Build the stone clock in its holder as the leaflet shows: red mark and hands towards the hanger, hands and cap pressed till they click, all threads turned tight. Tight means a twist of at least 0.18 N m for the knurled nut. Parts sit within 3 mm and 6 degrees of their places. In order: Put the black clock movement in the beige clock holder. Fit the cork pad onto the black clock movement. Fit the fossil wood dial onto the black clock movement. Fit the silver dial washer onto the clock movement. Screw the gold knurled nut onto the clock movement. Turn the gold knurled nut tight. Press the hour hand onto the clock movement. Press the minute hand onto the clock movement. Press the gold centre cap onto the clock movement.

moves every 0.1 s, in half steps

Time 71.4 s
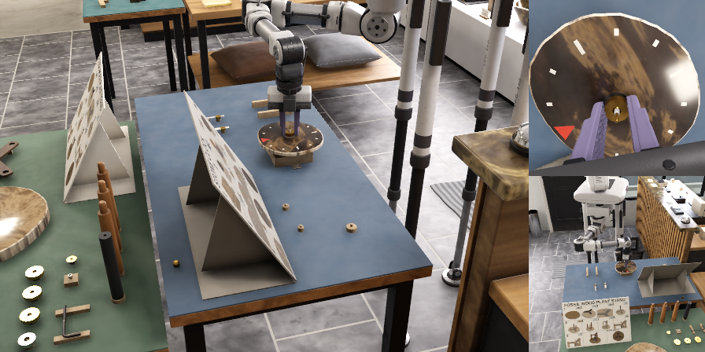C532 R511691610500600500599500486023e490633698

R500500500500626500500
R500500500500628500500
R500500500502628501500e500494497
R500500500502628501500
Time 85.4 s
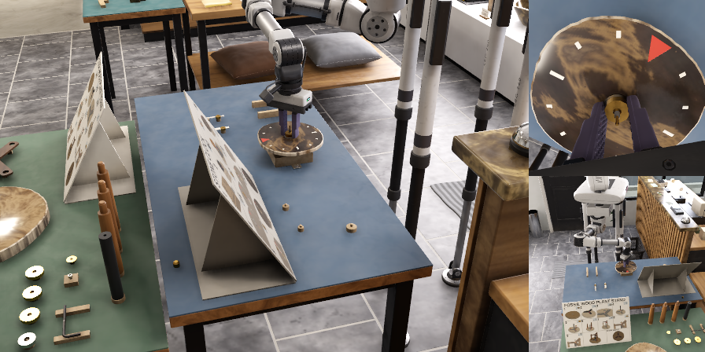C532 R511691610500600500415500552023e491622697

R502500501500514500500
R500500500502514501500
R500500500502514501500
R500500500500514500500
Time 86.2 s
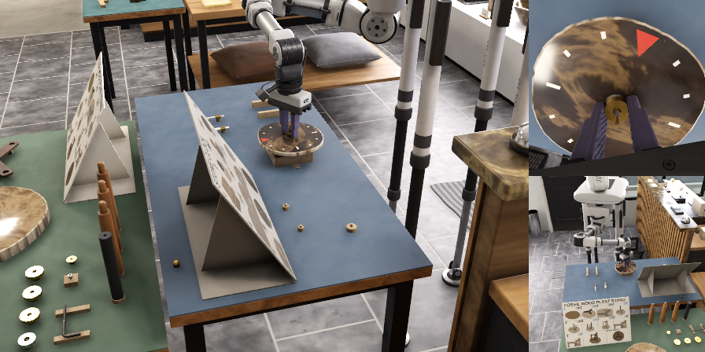C532 R511691610500600500426500567023e491622697

R500500500500514500500
R500500500500496500500
hold
hold
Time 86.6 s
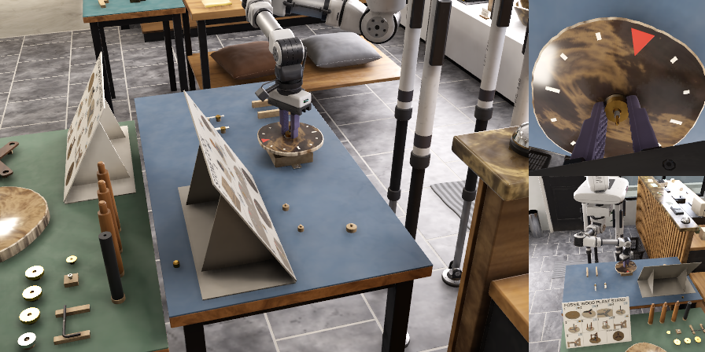C532 R511691610500600500427500568023e491622697

hold
hold
R500500500500516500500
R500500500500534500500
R500500500500546500500
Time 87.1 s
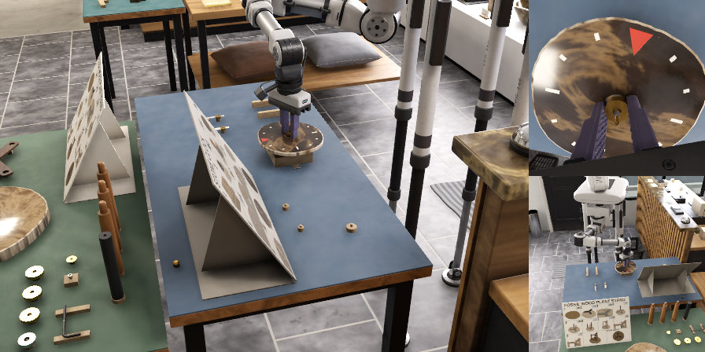C532 R511691610500600500434500575023e491622697

R500500500500546500500
R500500500500544500500
R500500500500538500500
R500500500500524500500
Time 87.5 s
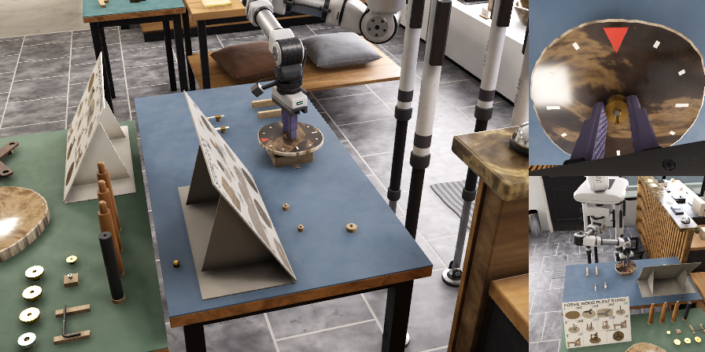C532 R511691610500600500458500591023e492620697

hold
hold
R500500500500500500500
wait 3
R500500500500500500514
hold
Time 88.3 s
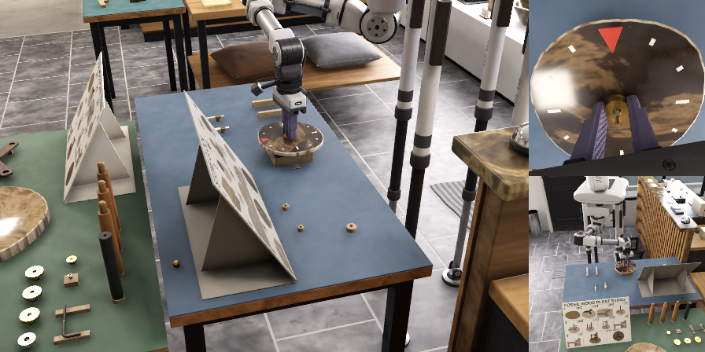C532 R511691610500600500461500592023e492620697

hold
hold
hold
hold
R500490500500502500500
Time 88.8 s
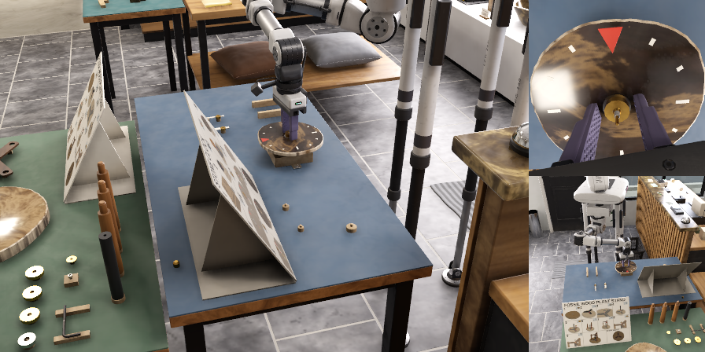C532 R511691610500600500461500592037e492620697

R500476500
R496452502500502500500
R487440510500502500500
R457452532500504500500
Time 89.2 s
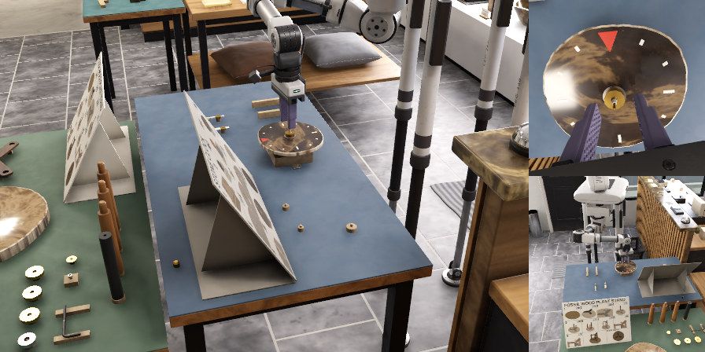C532 R509682611500600500463500593037e493616699

R427480554500506500500
R407504569500508500500
R404516572500508500500
R404520572500508500500
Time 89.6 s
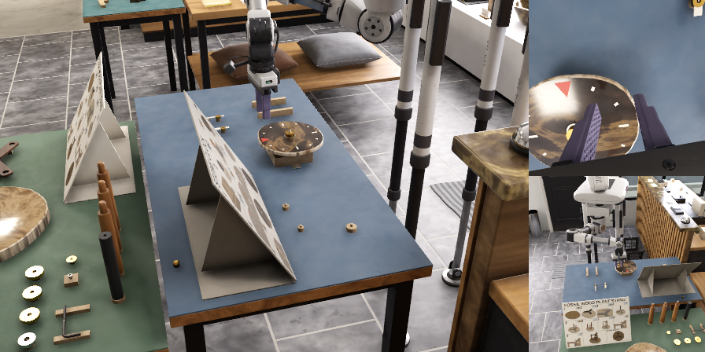C532 R493682623500600500467501594037e497617713

R404522572502508501500
R403522574502508501500
R406522571500508500500
R416520564500506500500
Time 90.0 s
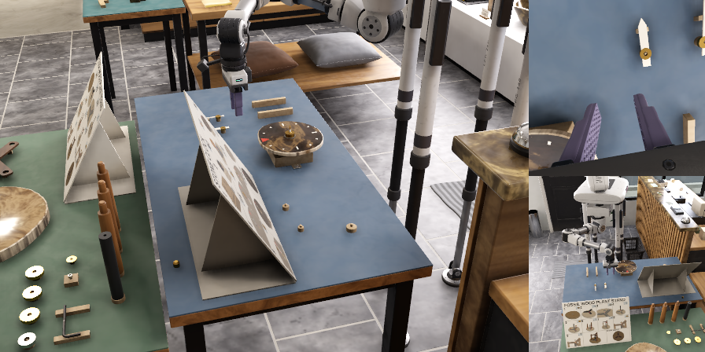C532 R472687639501600500473501596037e501620724

R427516554500506500500e510520523
R447510537e506516515
R467508525
R483504512500502503500
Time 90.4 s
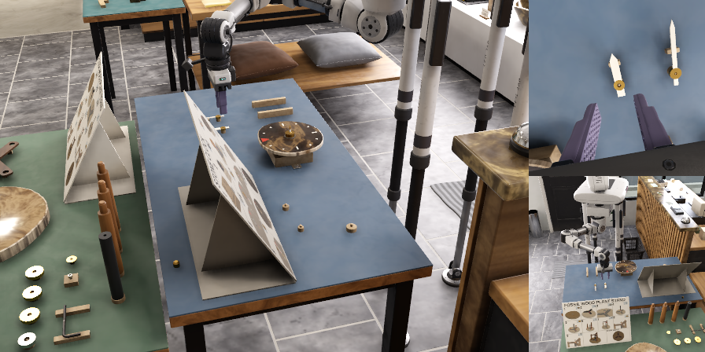C532 R463689647501600500475500597037e503624727

R491502505
hold
hold
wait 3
R500510500
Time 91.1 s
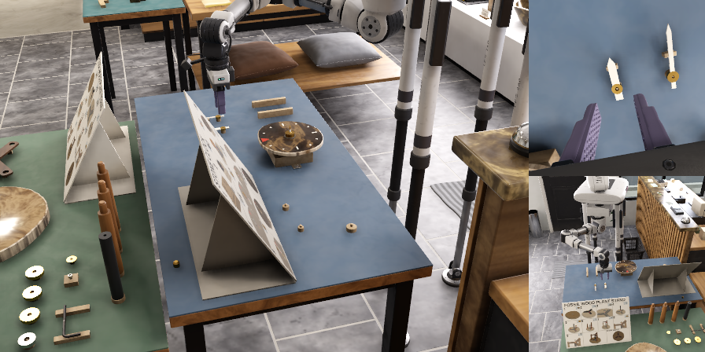C532 R462689647500600500476500597037e503624727

R500524500
R503542500
R503554500
R501554498
